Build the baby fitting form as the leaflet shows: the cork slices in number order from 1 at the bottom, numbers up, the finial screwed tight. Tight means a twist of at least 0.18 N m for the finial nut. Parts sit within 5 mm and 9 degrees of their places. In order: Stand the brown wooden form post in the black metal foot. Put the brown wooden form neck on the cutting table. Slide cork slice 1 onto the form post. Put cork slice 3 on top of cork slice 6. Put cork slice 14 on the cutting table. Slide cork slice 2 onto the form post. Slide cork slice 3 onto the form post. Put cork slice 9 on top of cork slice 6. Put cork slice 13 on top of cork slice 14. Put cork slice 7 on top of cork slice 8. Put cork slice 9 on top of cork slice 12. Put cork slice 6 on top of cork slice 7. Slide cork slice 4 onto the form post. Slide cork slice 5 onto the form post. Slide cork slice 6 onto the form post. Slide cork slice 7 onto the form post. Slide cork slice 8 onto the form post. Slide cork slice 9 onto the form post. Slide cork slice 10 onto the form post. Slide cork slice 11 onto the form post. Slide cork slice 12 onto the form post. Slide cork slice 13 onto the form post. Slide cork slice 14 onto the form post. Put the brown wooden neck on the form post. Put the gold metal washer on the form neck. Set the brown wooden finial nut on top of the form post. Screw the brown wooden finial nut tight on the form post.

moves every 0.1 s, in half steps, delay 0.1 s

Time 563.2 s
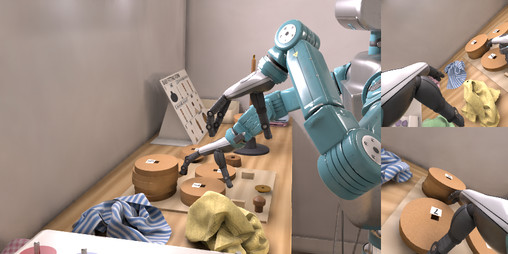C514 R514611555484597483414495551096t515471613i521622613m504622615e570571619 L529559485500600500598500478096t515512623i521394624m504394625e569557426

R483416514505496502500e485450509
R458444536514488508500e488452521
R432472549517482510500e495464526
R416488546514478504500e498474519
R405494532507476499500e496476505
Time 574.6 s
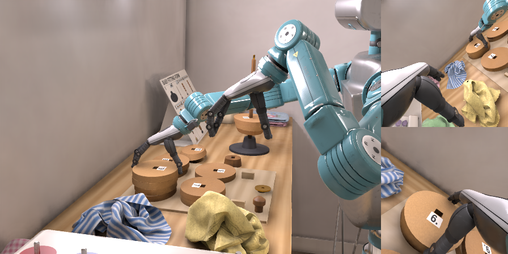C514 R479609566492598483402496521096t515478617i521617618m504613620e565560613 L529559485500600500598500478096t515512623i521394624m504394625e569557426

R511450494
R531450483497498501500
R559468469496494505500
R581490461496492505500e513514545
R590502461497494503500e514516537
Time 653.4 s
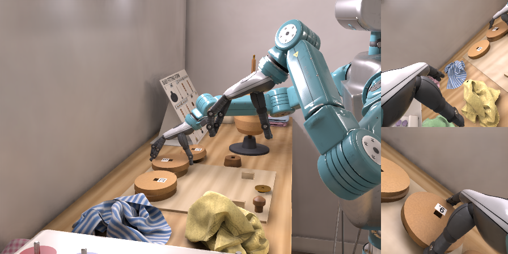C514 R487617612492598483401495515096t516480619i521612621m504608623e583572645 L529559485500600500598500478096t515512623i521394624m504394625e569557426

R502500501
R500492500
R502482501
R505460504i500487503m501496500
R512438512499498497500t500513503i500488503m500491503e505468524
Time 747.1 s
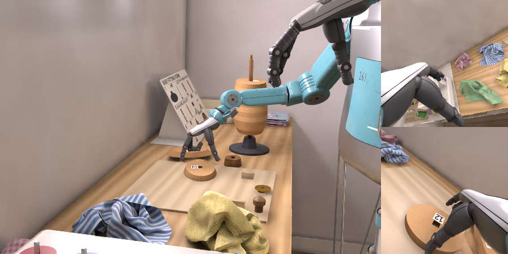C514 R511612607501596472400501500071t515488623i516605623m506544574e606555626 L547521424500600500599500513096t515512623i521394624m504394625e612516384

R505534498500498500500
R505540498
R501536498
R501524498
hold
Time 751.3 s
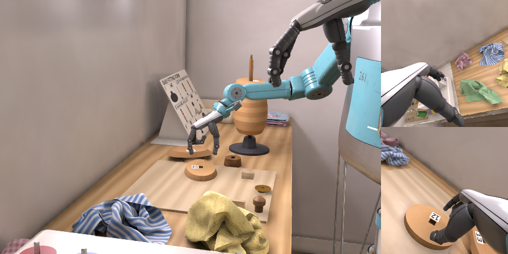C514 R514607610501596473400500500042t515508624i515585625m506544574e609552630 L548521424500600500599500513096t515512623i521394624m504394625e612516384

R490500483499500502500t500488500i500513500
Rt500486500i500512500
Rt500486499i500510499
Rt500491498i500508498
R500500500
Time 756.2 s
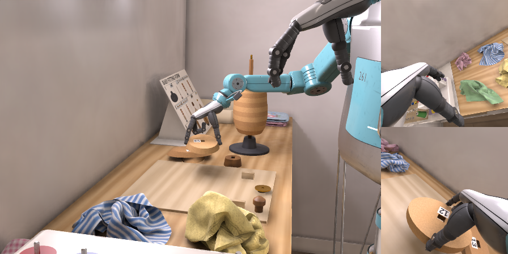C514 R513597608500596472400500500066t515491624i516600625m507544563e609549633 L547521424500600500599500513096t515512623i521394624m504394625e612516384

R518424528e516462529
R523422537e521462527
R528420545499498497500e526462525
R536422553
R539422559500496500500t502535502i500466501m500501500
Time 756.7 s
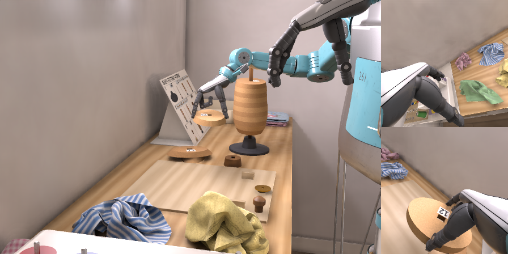C514 R519576618500596472400500498065t515492624i516600625m507544563e614539640 L547521424500600500599500513096t515512623i521394624m504394625e612516384

R541422564
R543422567
R544422568499498497500
R544422568
R544422568501496498500
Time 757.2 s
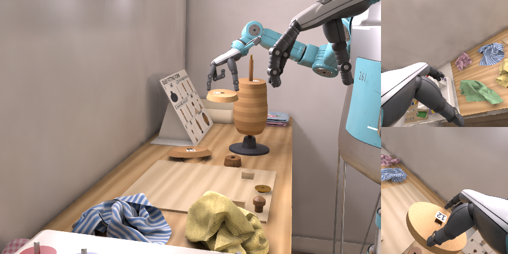C514 R531555635501596472400499496035t516512627i515579627m507545563e621534643 L547521424500600500599500513096t515512623i521394624m504394625e612516384

R544422568t498498499i499508500m500499508
R500500500500500500500t498498498i499504499
Rt498492498i499508499
Rt499490499i500508499m500500506
Rt500485500i500514500
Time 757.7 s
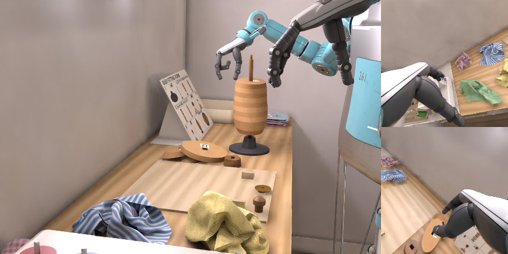C514 R534548640501596472400499495024t515520625i515574626m507544571e621533643 L547521423500600500599500513096t515512623i521394624m504394625e612516384

Rt500484500i500516500
hold
hold
hold
hold
R497510501501512503500t500493500i500506500
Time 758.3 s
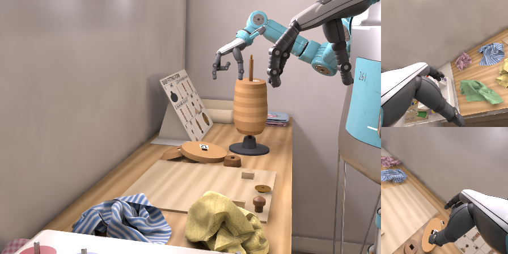C514 R534548640501596472400499495051t515502625i515592626m507544574e621533643 L547521424500600500599500513096t515512623i521394624m504394625e612516384

R493522501502522505500t500489499i500509500
R490534502504530506500t501487498i501511498
R490542502504534506500i501508498
R490546502503538508500t500495499
R490548502505538509500
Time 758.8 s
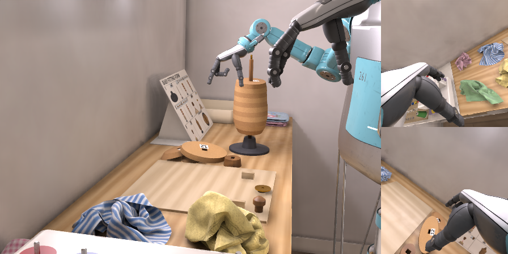C514 R532555641492597475401496516069t516490623i515603624m507544574e625538640 L547521424500600500599500513096t515512623i521394624m504394625e612516384

R490546502506536507500
R490546502506536507500
R488546501505536509500
R489546500503536508500e506534472
R489546500503536508500e500536470
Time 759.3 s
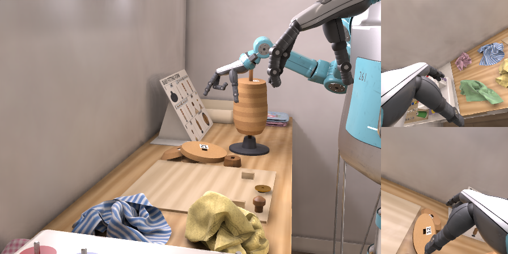C514 R529568642478596484413488548072t515487623i515606624m507544574e630548634 L547521424500600500599500513096t515512623i521394624m504394625e612516384

R488546501505536509500e494542464
R488548501506536507500
R488546501506538507500
R488546501506538507500
R488548501506536507500
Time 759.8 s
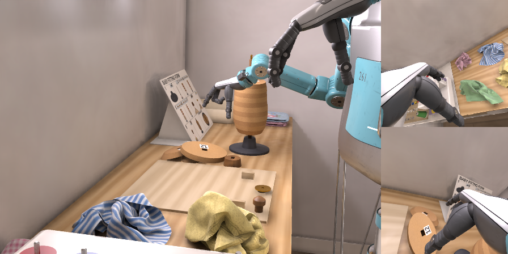C514 R525580643468595497435480573072t515487623i515606624m507544574e628559623 L547521424500600500599500513096t515512623i521394624m504394625e612516384

R488548501506536507500
R488546501505536509500
R487546501505536509500
R487546501504536506500
R489540500504532506500e465520452
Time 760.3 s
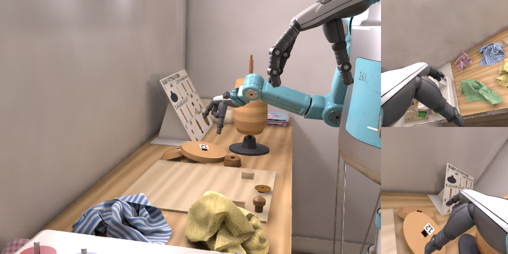C514 R522593644463592512464473590072t515487623i515606624m507544574e620570607 L547521424500600500599500513096t515512623i521394624m504394625e612516384

R492534499504526506500e472512464
R496520500503516503500
hold
hold
hold
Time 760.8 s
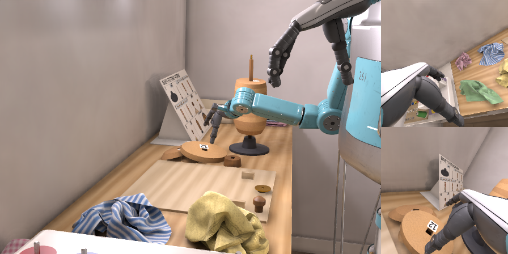C514 R520599644463590522483470594072t515487623i515606624m507544574e614574599 L547521424500600500599500513096t515512623i521394624m504394625e612516384

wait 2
Rt500499500i500503500m499500502
R500500500t500492497i502510496m499507517
Rt500484491i504515491m497534537
Rt503480487i505519486m497564536
Rt500483487i504515488m496576517
Rt500490491i502511490m501554500
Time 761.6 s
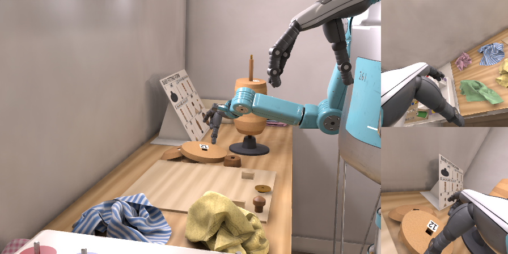C514 R520599644463590522483470594096t516470613i520622614m503586615e614574599 L547521424500600500599500513096t515512623i521394624m504394625e612516384

Rt498496495
Rm502512495
Rt500501500i500499501m501504500
R500510500t500506506i500493507m500496506
R500522500498500499500t500512509i500488510m500489509
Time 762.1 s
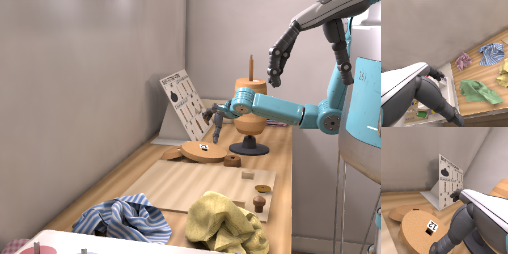C514 R520600644463590522483470594096t515464607i521629607m504629610e614574599 L547521424500600500599500513096t515512623i521394624m504394625e612516384

R500530500496500498500t500512509i500487510m500488509
R499530502496500500500t500509506i500493505m500494504
R497530501496498500500t500503503i500499501m500500499
R497530501t500500499i500495502m500498500
R499530502497500501500t500494496i500498501m500499501
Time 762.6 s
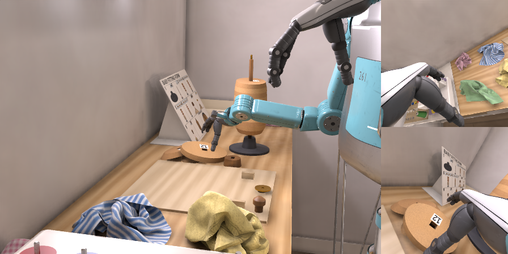C514 R520607644463591519482474595096t515477618i521618617m504618618e614574598 L547521424500600500599500513096t515512623i521394624m504394625e612516384

R500530500496500500500t500499499m500498502
R499528502t500504502m500501500
R498526504t500511505i500494502m500497500
R496524505t500501500i501500500m500500501
R495522507t500501500i500499500m500499500
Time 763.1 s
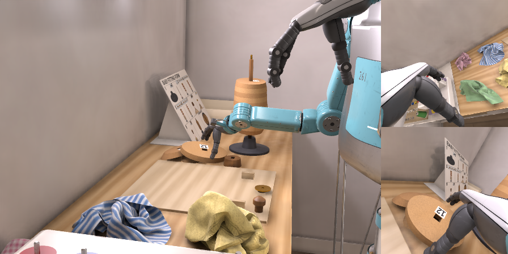C514 R519615645463591517482475595096t515481618i521612619m504615619e614574597 L547521424500600500599500513096t515512623i521394624m504394625e612516384

R495522507t500505502i500497501m500498501
R495520507t500499500i500502500m500501500
R498514505t500501501i500501500m500499501
Rt500495499i500504499m500501500
Rt500497499
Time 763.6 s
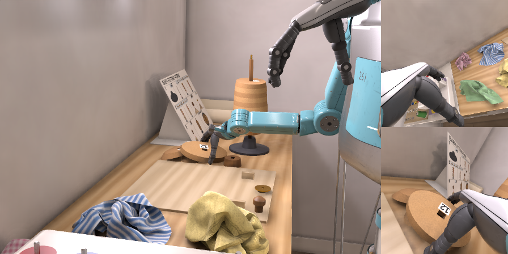C514 R518620646463591517482475595096t515481619i521614619m504615620e611574597 L547521424500600500599500513096t515512623i521394624m504394625e612516384

hold
Rt500502501i500498501m500499501
Rt500509505i500492505m500493504
Rt500513506i500487506m500488505
Rt500513505i500486505m500488504
Rt500513503i500485503m500489502
Rt501501501i500501500m500490501
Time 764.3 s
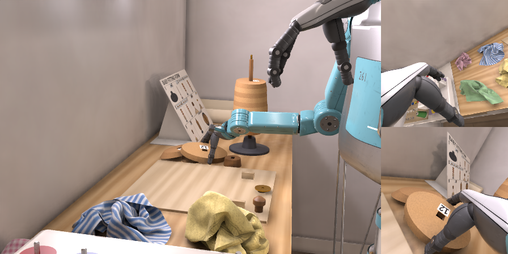C514 R518620646463591517482475595096t515486622i521605624m504605625e611574597 L547521424500600500599500513096t515512623i521394624m504394625e612516384

Rt501503501i500499500m500499500
Rt500512503i499492502m500498500
Rt500522505i499484504m500496501
Rt500528505i499483504m500494501
Rt500529505
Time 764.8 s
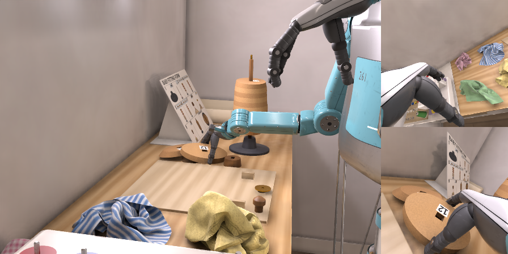C514 R518620646463591517482475595096t515485622i521603625m504600625e612574597 L548521424500600500599500513096t515512623i521394624m504394625e612516384

Rm500495500
hold
hold
R500500500
R500498500
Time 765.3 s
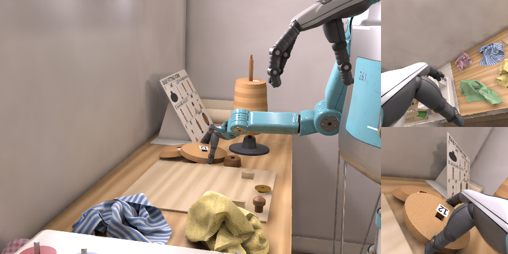C514 R518620646463591517482476595096t515486622i521602625m504599626e612574597 L548521424500600500599500513096t515512623i521394624m504394625e612516384

R497492501
R497488501e502498510
R500486500
R502486501
R500486500
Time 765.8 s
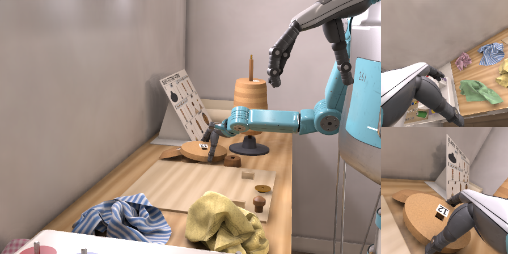C514 R518617646463591517482475595096t514487622i521603625m504600626e612574598 L547521424500600500599500513096t515512623i521394624m504394625e612516384

R500486500
R500488500
R500492500
hold
R500498500
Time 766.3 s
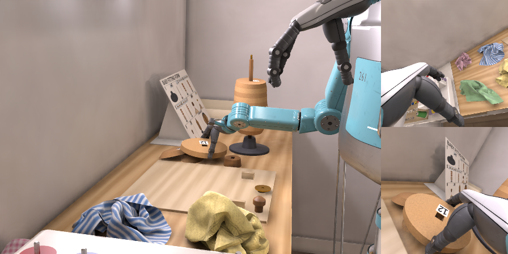C514 R518614646463591517482476595096t514487622i521603625m504600626e612574599 L547521424500600500599500513096t515512623i521394624m504394625e612516384

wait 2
R500496500t502527505i499484503m501494500
R500490500
R500482500
R500474500
R499464502498498499500
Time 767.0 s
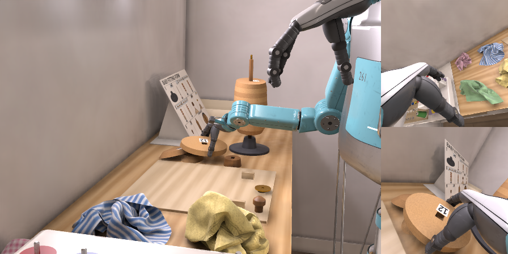C514 R518612646463591517482475595096t514488623i521603625m504601625e612574599 L547521424500600500599500513096t515512623i521394624m504394625e612516384

R501456503498496499500
R499450506499490497500
R498448510498484495500
R499450513499478493500i499482504m500492501e509478548
R501454513497474492500e514472557
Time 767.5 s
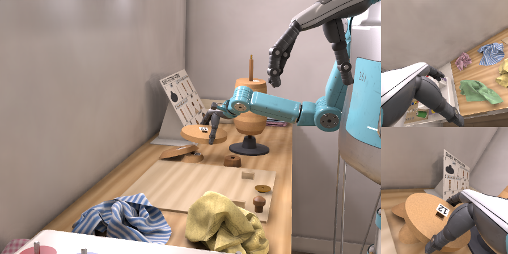C514 R518601647464592513475477594096t515488623i521604625m504601625e614572604 L547521424500600500599500513096t515512623i521394624m504394625e612516384

R502452516495470491500
R503446519495468491500
R504442519497466492500
R508438521497466492500
R511436520495464491500
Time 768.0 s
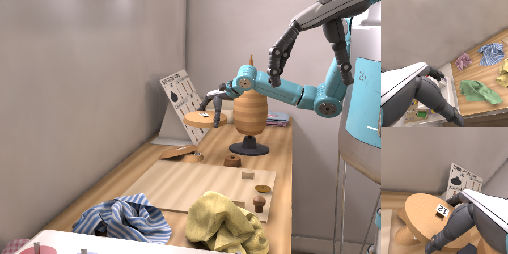C514 R519587651469595501449482584096t515488623i521603625m504600626e617563620 L547521424500600500599500513096t515512623i521394624m504394625e612516384

R511436520495464491500
R513434519495466491500
R517432521495466491500
R520430520495464491500
R520430520495464491500
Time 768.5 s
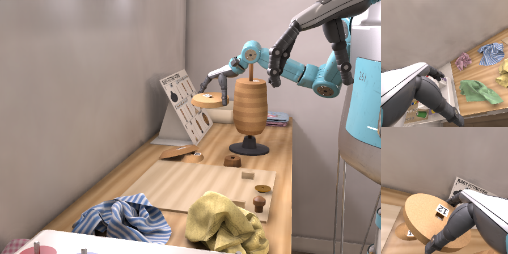C514 R523570656479597489423490563096t515488623i521603625m504600626e620549634 L547521424500600500599500513096t515512623i521394624m504394625e612516384

R522430520495464491500
R526428520495464491500
R528426521497464492500
R530424520497464492500
R530422520497464492500
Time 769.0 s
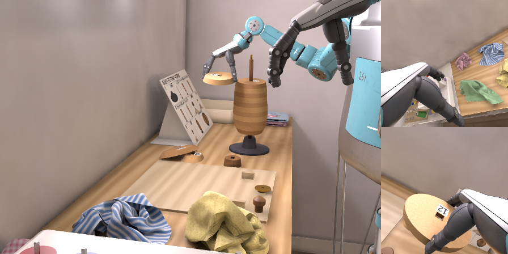C514 R529551661491598481406499534096t515488623i521603625m504600626e618536642 L547521424500600500599500513096t515512623i521394624m504394625e612516384

R532422521496464494500
R538420523496464494500
R543424526497466492500
R557440539499474493500
R569462552500482496500
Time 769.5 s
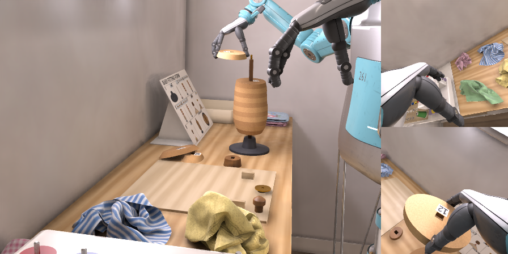C514 R540530667504597477400505501096t515488623i521603625m504600626e612520647 L547521424500600500599500513096t515512623i521394624m504394625e612516384

R571484558
R563498554499498497500
R552504545
R541504536
R528504526
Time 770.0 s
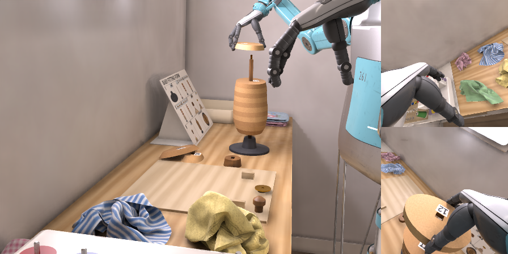C514 R557525680508597476400506492096t515488623i521603625m504600626e611514648 L547521424500600500599500513096t515512623i521394624m504394625e612516384

R515504515
R506502507
R501500503
hold
hold
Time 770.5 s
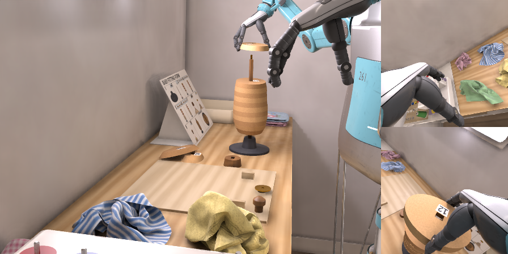C514 R561525684508597477400507493096t515488623i521603625m504600626e611513648 L547521424500600500599500513096t515512623i521394624m504394625e612516384

R480500500
R457502498498500499500
R441502496496500498500t500525505i499482504m502493500
R437500494496500498500
R443500495
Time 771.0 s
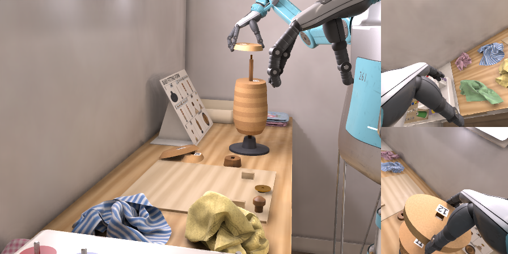C514 R553526684510596475401508493096t514487623i521603625m504600626e609508649 L547521424500600500599500513096t515512623i521394624m504394625e612516384

R455500498497500501500
R476500500
Rt502526505i498483503
R499500502
hold
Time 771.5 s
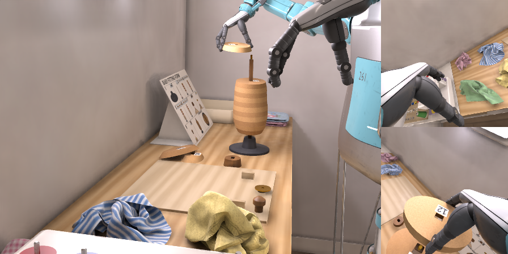C514 R544526683510596474401508492096t513487623i522602625m504600626e604499648 L547521424500600500599500513096t515512623i521394624m504394625e612516384

hold
hold
hold
R518502499t503527505i498485503m500495500
R538504499
R550508500
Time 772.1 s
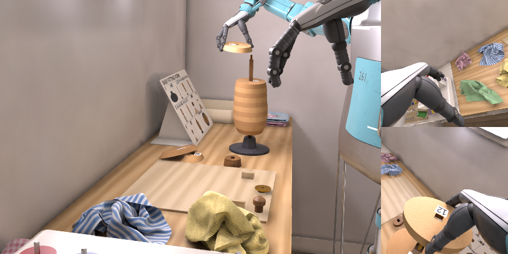C514 R545526683510596474401508492096t514486622i521601626m504599626e605501648 L547521424500600500599500513096t515512623i521394624m504394625e612516384

R554508502
R550506500e522534501
R539504500
R524504500
hold
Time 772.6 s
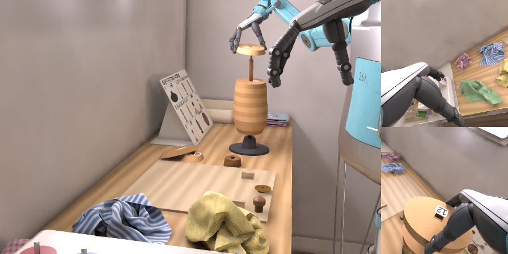C514 R558528683509596474401508493096t515486622i521601626m504599626e611512648 L548521424500600500599500513096t515512623i521394624m504394625e612516384

R500500500
hold
hold
R500502500494502499500
R497506501489502500500
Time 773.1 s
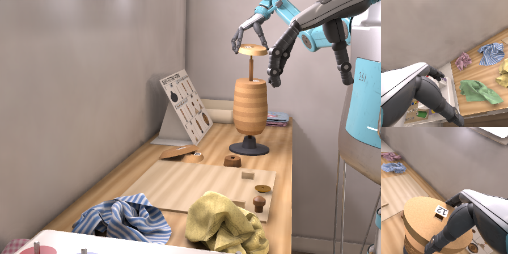C514 R559528683510596474401508492096t515486622i521601626m504599626e611513648 L547521424500600500599500513096t515512623i521394624m504394625e612516384

R497506501488502501500
R497504501490502502500
R499502502493502501500
hold
hold
